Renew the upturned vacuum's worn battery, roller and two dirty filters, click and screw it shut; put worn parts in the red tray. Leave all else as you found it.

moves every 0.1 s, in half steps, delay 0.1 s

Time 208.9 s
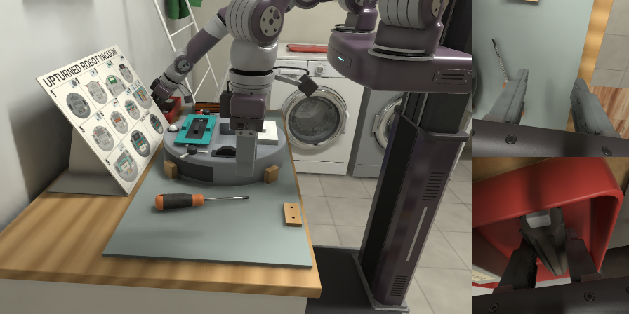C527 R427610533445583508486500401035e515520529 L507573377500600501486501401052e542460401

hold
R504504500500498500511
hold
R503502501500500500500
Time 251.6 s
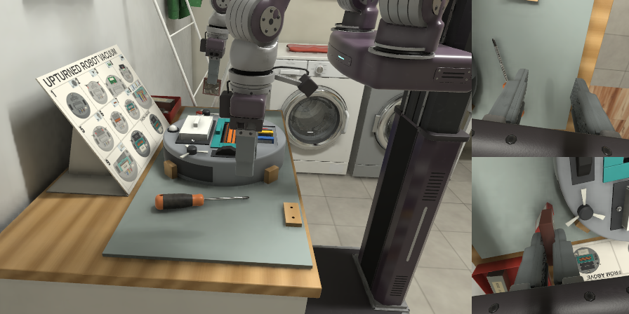C527 R480573512488599498494497400013e532462520 L507573377500600501486501401052e542460401

R413504594505502511500
R409512587505502511500
R405522578505502511500
R401532571503502512500
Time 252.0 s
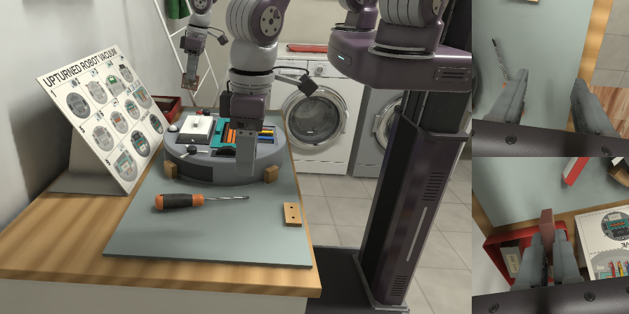C527 R460576529482598500493499400013e524473529 L507573377500600501486501401052e542460401

R402540565503502512500
R412554556503502512500
R431568544504502509500
R461578525503500508500
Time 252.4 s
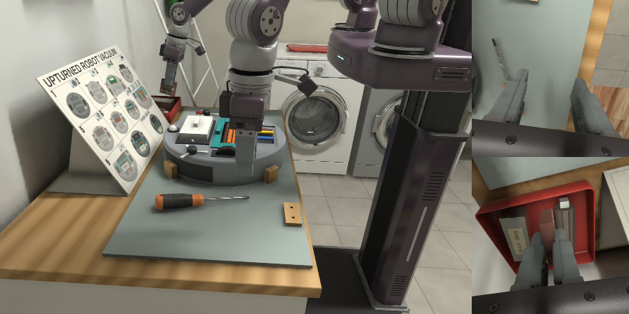C527 R442587540476597502492500400013e516495535 L507573377500600501486501401052e542460401

R488578510
R499564503
R503546501
R503524501
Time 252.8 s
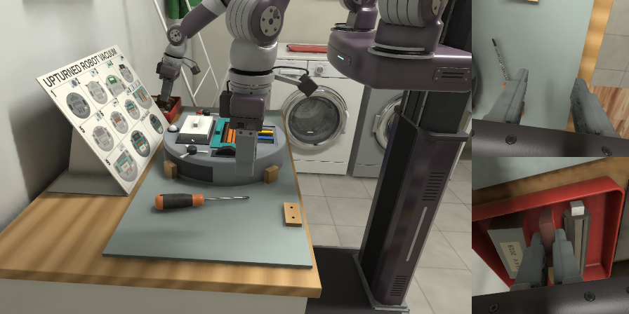C527 R440601541474597502492500400013e515509536 L507573377500600501486501401052e543460401

hold
R503500501
hold
R503500501500500500512
hold
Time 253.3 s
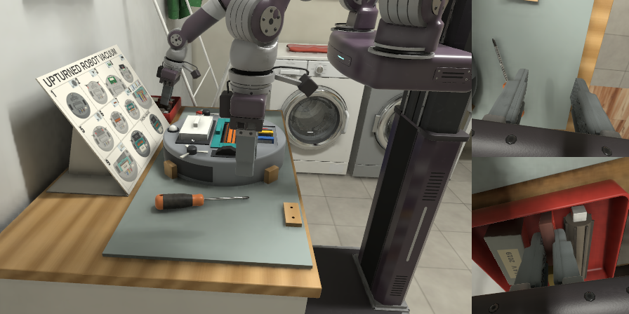C527 R440602541474596502492500400014e515510536 L507573377500600501486501401052e542460401

hold
hold
R503492501
R510474501
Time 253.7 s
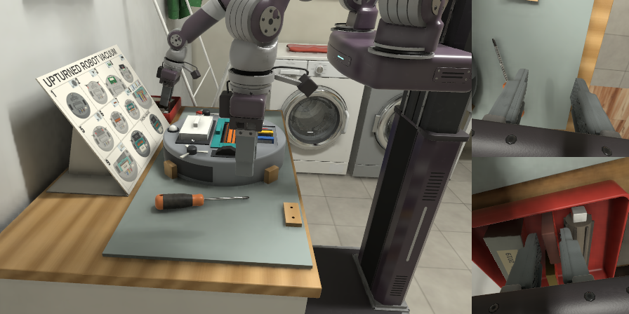C527 R440602541474596502492500400025e515510536 L507573377500600501486501401052e542460401

R519454500
R543444496
R568446492499502498500
R591456482498506497500
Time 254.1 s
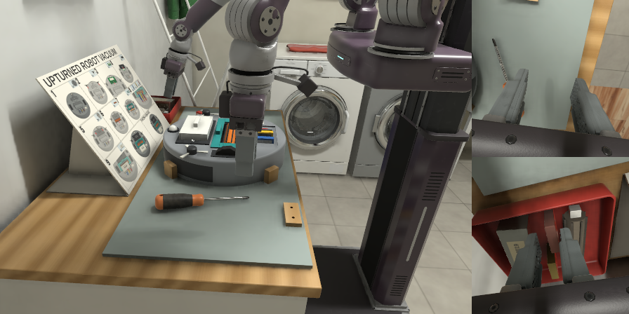C527 R448592540473596502491500400025e517492535 L507573377500600501486501401052e542460401

R603470467496514493500
R598484445489532486500
R584494423484548479510
R566502406486560474500
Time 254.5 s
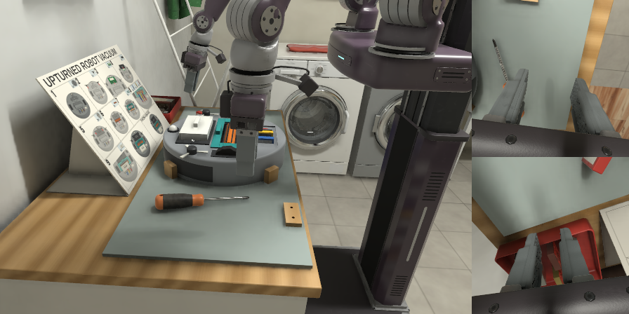C527 R467587530481598501470495405035e523477530 L507573377500600501486501401052e542460401

R551508401487566473500
R538508414492558477500
R527506435497544481500
R517502463498526489500
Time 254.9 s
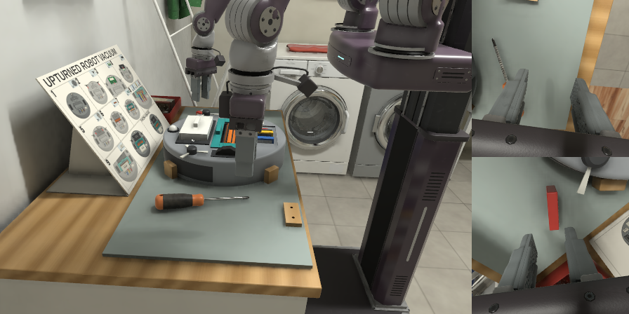C527 R476589512498600501433499425035e523479519 L507573377500600501486501401052e542460401

hold
hold
hold
R501516502
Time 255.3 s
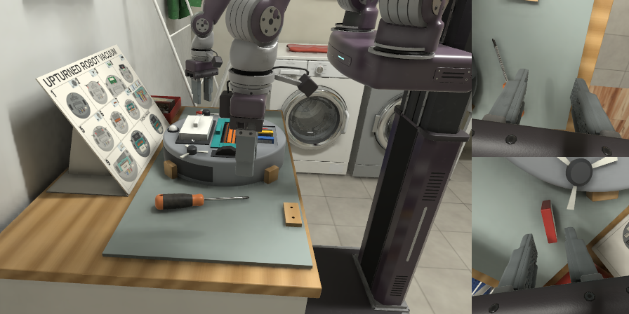C527 R476589510499600500430500428035e523479518 L507573377500600501486501401052e542460401

R504532502
R504540502
R504538502500500500500
R503538501
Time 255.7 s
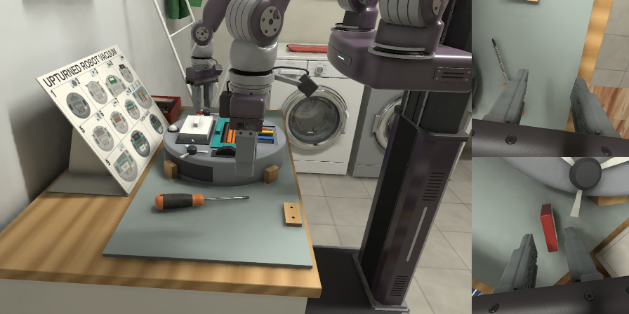C527 R477597510500600500430500428035e521485518 L507573377500600501486501401052e542460401

R501532502
R501518502
hold
hold
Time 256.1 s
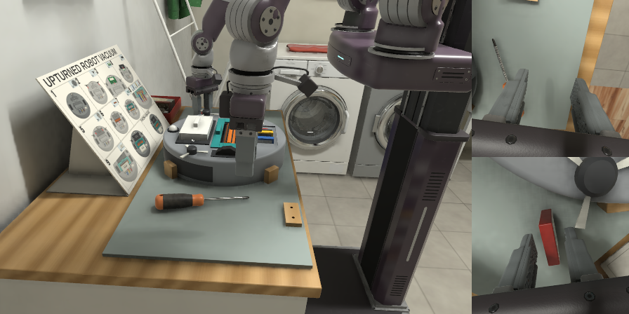C527 R477602510500600500430500428035e520489518 L507573377500600501486501401052e542460401

R503498501500500500465
hold
hold
hold
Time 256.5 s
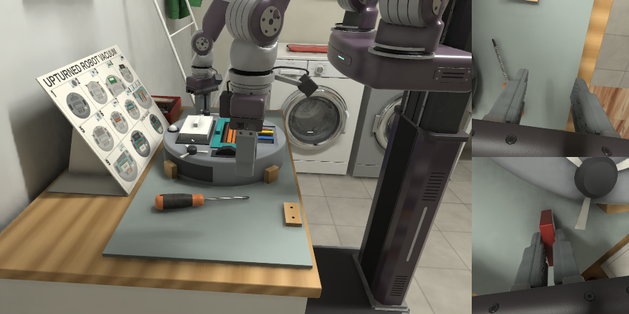C527 R477602510500600500430500428013e520489518 L507573377500600501486501401052e542460401

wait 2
R502474503
R502446503
R504416500
R510398494499496498500
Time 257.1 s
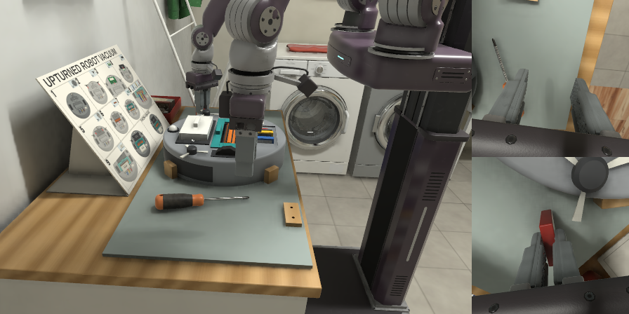C527 R477595510499600500430500428013e522481518 L507573377500600501486501401052e542460401

R528398477499488498500
R548416457499480498500
R567446438502470499500
R578474426502464499500
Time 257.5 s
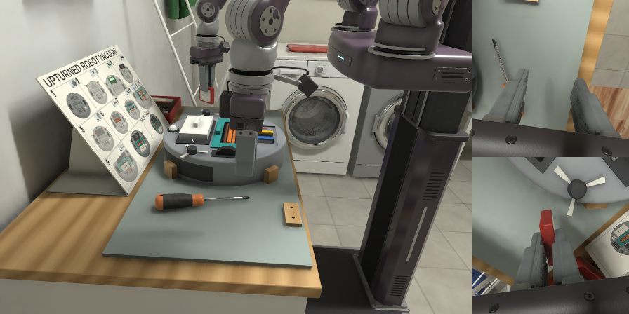C527 R483575504499600500439499421013e532465514 L507573377500600501486501401052e542460401

R585492422499462498500
R587498421499460498500e534474450 Le501500502
R589500420499460498500
R586500419499460498500
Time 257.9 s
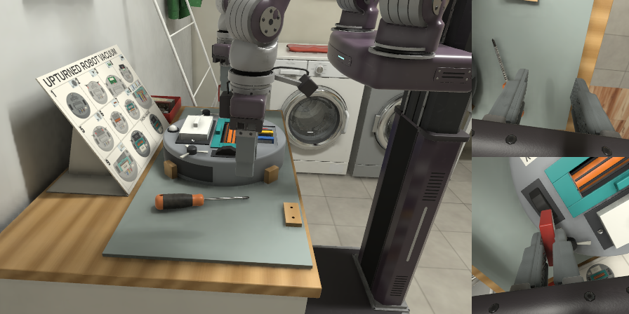C527 R501574487499600501463500407013e540458503 L507573377500600501486501401052e542460401

R586504419499462498500
R582508424499464498500
R565520442499470498500
R545528462499480498500
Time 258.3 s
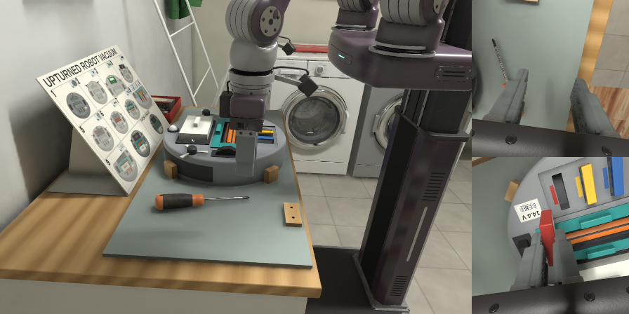C527 R519575471499600501489501401013e548458493 L507573377500600501486501401052e542460401

R521520482497490499500
R507506496
hold
hold
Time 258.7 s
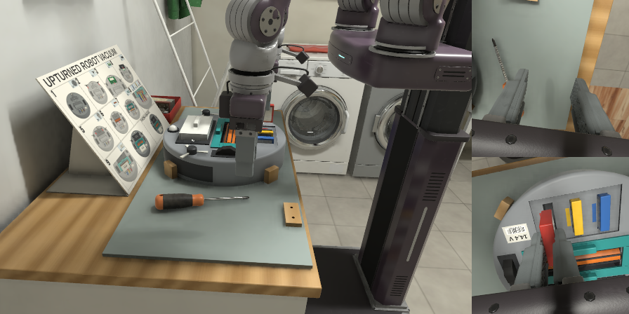C527 R523579468499600500496500400013e549460491 L507573377500600501486501401052e542460401

R503514501
R504528500
R503526501
R501518502
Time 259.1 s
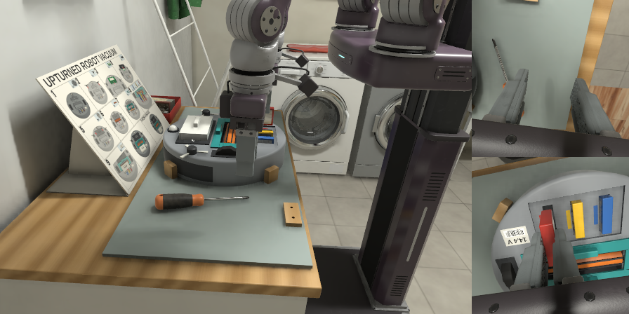C527 R523583467500600500496500400013e547463489 L507573377500600501486501401052e542460401

R502512503
R504510502
R503510501
R501508502
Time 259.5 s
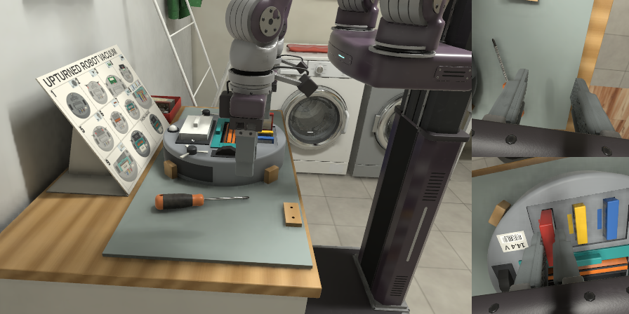C527 R523585467500600500496500400013e546465488 L507573377500600501486501401052e542460401

R501506502
hold
hold
hold
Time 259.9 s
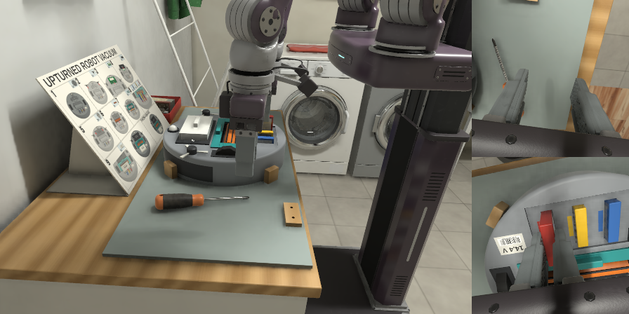C527 R523587467499600500496500400013e546466488 L507573377500600501486501401052e542460401

R501514502
R501528502
R501536502
R501532502
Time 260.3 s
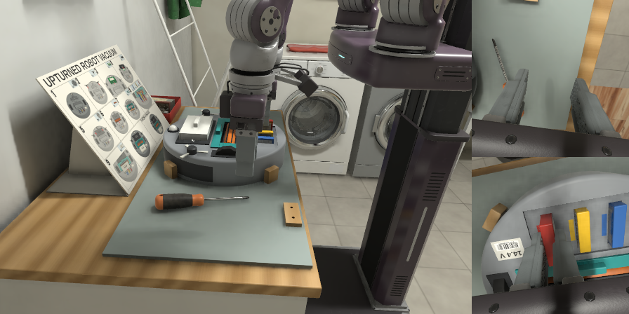C527 R523592467500600500496500400013e544470487 L507573377500600501486501401052e542460401

R502520503
hold
hold
hold
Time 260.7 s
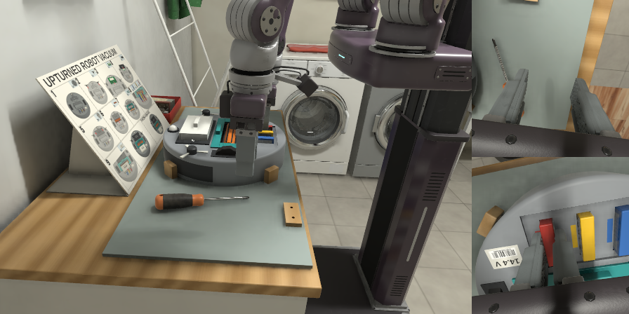C527 R523594467500600499496499400013e543472486 L507573377500600501486501401052e542460401

R503502501500500500514
hold
hold
hold
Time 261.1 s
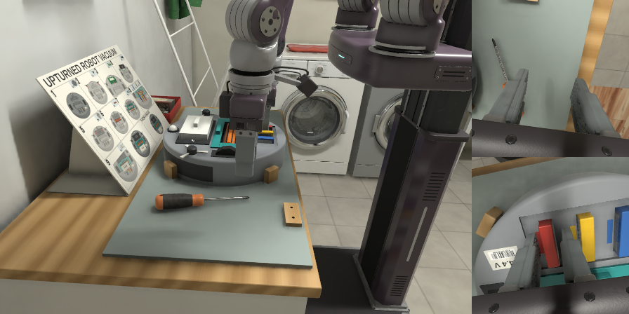C527 R523595467500600500496500400027e543472486 L507573377500600501486501401052e542460401

R502494503
R502470503
R497446502500494500500
R468436502500466500500
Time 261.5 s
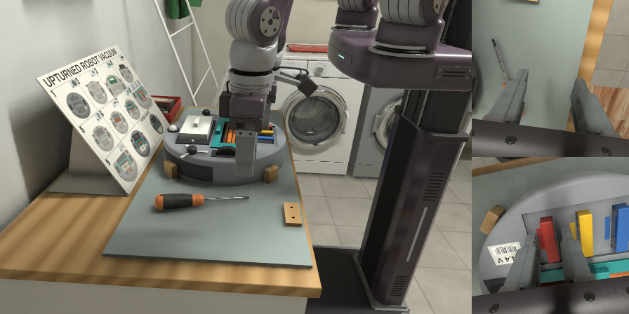C527 R523589467500600500497500400027e545468488 L507573377500600501486501401052e542460401

R436442501500436500500
R419456500500420500500
R412470500501412502505
R412478500501410502500
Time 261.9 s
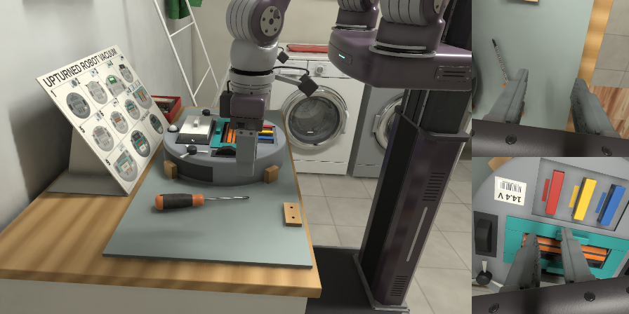C527 R504579467500600499557499418032e540466492 L507573377500600501486501401052e542460401

R415478500501412502500
R415478500501412502500
R415478500499412503500
R420480501499416503500
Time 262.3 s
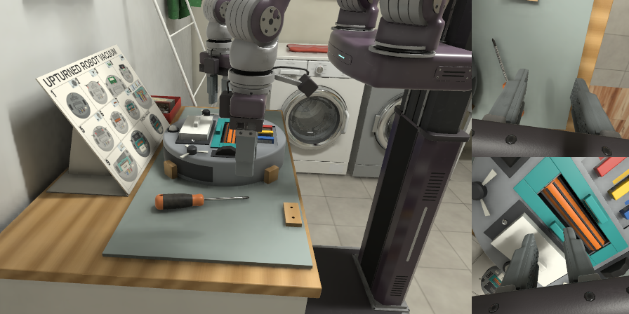C527 R488575466501600500593499462032e533472494 L507573377500600501486501401052e543460401

R432482501499428503500
R458488501499456503500
hold
hold
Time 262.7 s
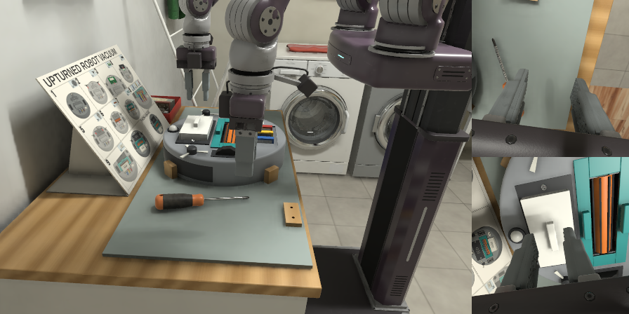C527 R478573466500600500600500496032e529477494 L507573377500600501486501401052e543460401

hold
hold
R501498502500500500500
R500508493
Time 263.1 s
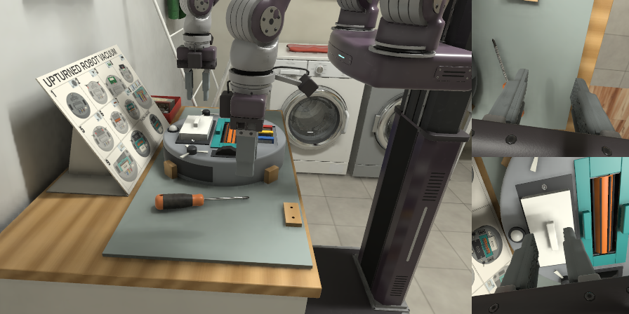C527 R478573466500600500600500495032e529477494 L507573377500600501486501401052e543460401

R500524478
R501540471
R501548476
R500548486
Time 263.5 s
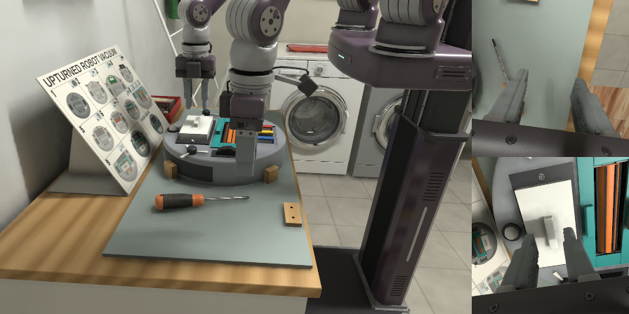C527 R478581460500600500600500495032e528485491 L507573377500600501486501401052e543460401

R501546494
R502534499
hold
hold
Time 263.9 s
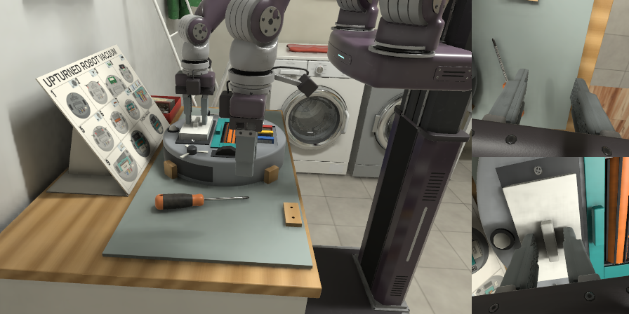C527 R477588459500600500600500495032e527491490 L507573377500600501486501401052e543460401

hold
R502498503500500500468
hold
hold
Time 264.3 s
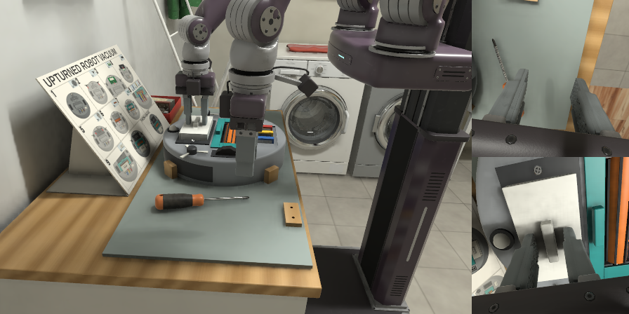C527 R477588459500600500600500495011e527490490 L507573377500600501486501401052e543460401

hold
R503498501
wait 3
R507472503
R517450501
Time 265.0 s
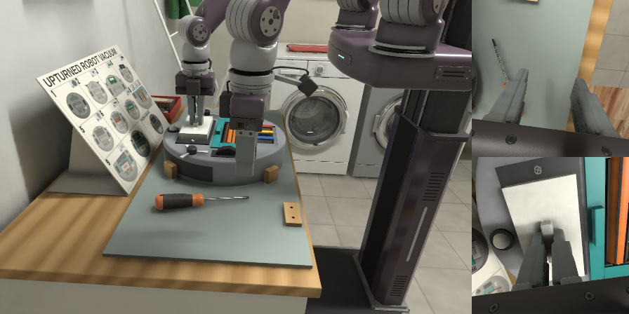C527 R478586459500600500600500495011e527489490 L507573377500600501486501401052e543460401

R554448499
R595462496
R617476494
R623490495
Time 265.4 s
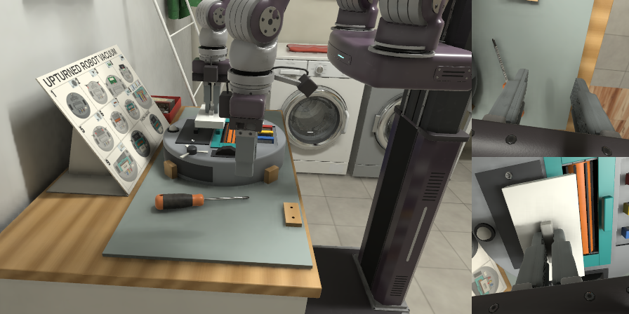C527 R494578458499600499600501496011e536472489 L507573377500600501486501401052e543460401

R623500495
R617504494
R595510496
R570516498
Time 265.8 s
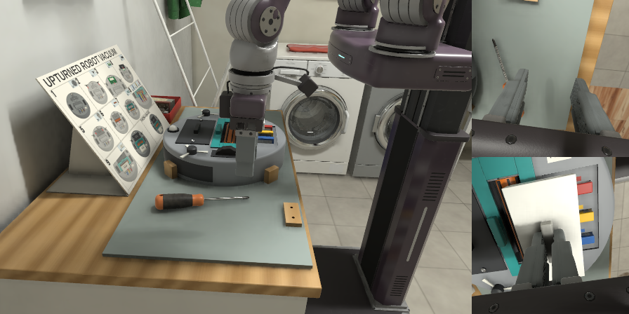C527 R517579458499600500600501496011e547464486 L507573377500600501486501401052e542460401

R538512500
R513504501
hold
hold
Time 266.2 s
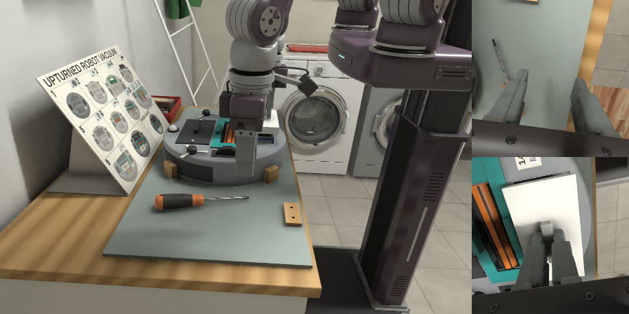C527 R522581458500600500600500496011e549464485 L507573377500600501486501401052e542460401

R503518501
R504536500502500499500
R503534501
R501520502
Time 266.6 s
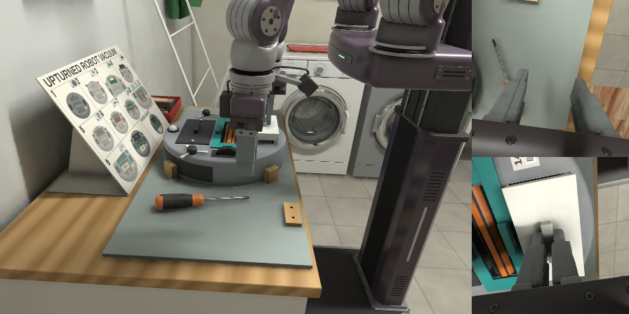C527 R522587457501600501600499496011e547469483 L507573377500600501486501401052e542460401

R502512503
R501508502
R503506501
R503506501
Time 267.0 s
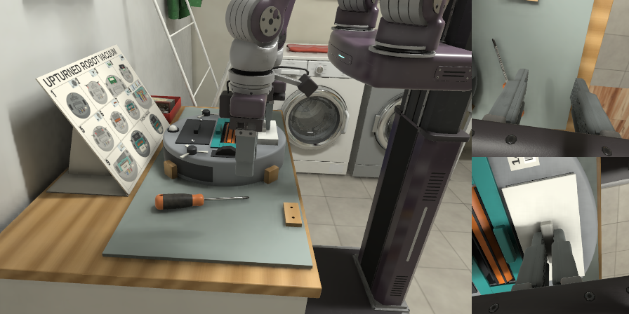C527 R522589457501600500600499496011e546471482 L507573377500600501486501401052e542460401

hold
hold
R501508502
R501512502
R502514503
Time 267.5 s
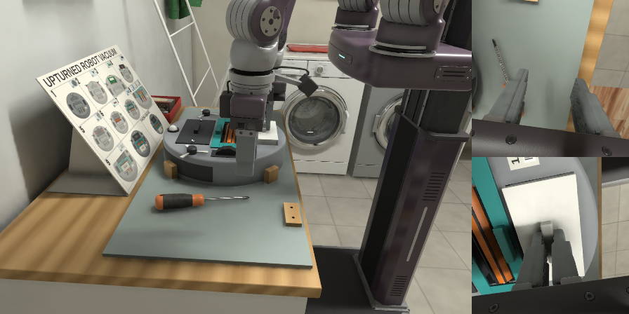C527 R522589457501600500600499496011e546471482 L507573377500600501486501401052e542460401

R503516501
R503516501
R503514501
R503504501
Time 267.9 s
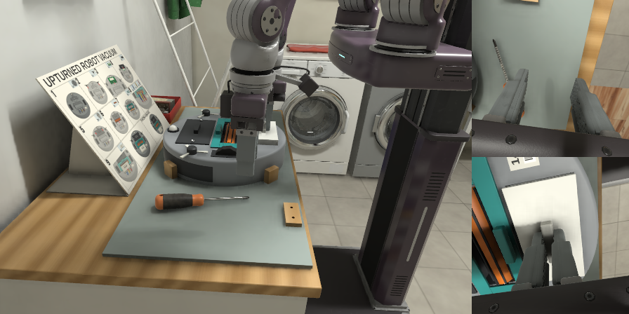C527 R522590457500600500600500496011e546471482 L507573377500600501486501401052e542461401

R503494501
R503492501
hold
hold
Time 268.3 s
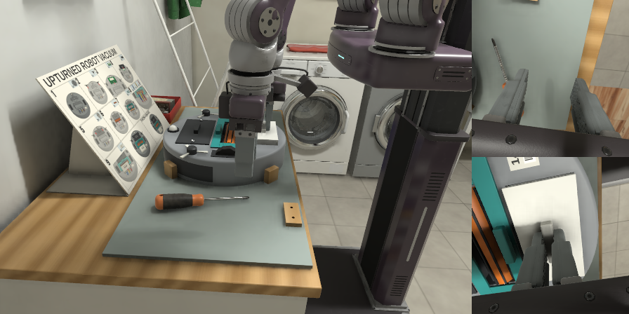C527 R522590457500600500600500496011e546471482 L507573377500600501486501401052e542460401

hold
R503494501
R503496501500500500521
R503498501
hold
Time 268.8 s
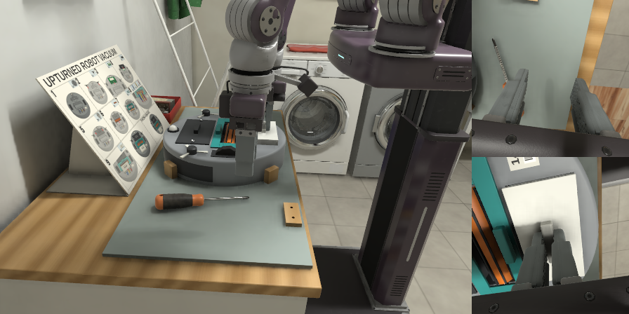C527 R522589457500600500600500495032e546471482 L507573377500600501486501401052e542460401

hold
R500494504
R501474509
R500454519
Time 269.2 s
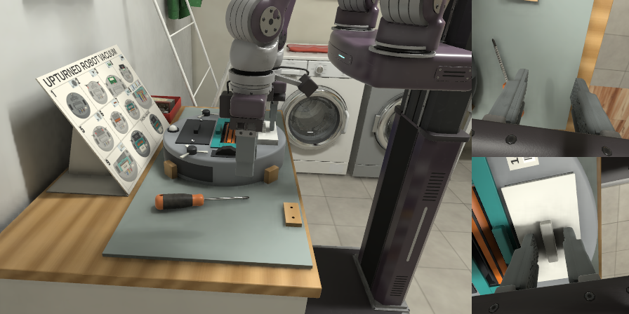C527 R522589458501600500600499496032e547469483 L507573377500600501486501401052e542460401

R497444552
R496444586
R493446604
R493448604502500499540
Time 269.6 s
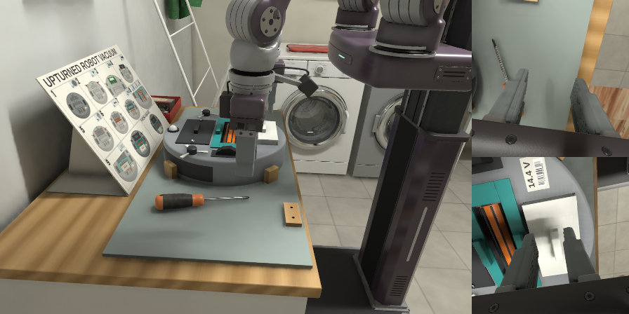C527 R521577470500600499600500496032e548457495 L507573377500600501486501401052e542460401

R493454590503500501540
R498464570503500501540
R500480540502500499512
hold
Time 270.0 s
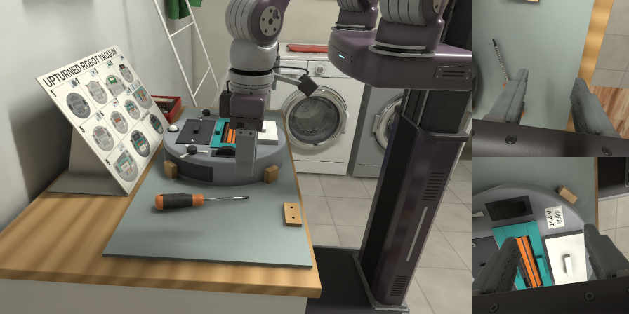C527 R519568487500600499600500496080e550450505 L507573377500600501486501401052e542460401

hold
hold
hold
hold
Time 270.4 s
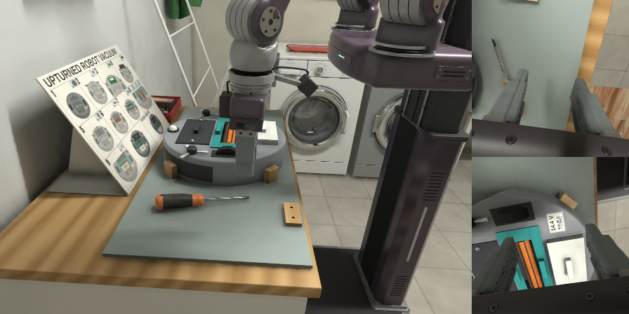C527 R519568487501600500600499496080e550450505 L507573377500600501486501401052e542460401

hold
hold
hold
hold
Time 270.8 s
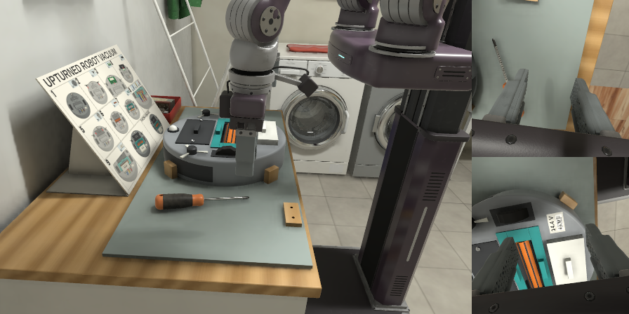C527 R519568487501600500600499496080e550450505 L507573377500600501486501401052e542460401

hold
hold
hold
hold
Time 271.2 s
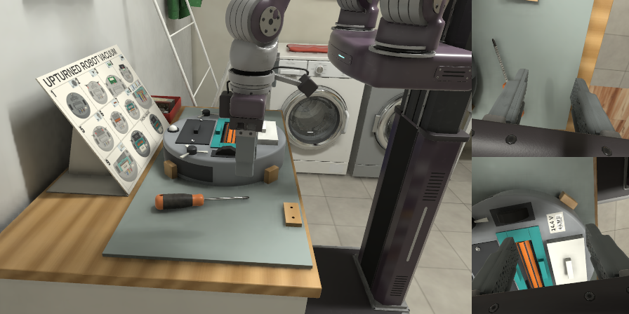C527 R519568487501600500600499496080e550450505 L507573377500600501486501401052e542460401

done
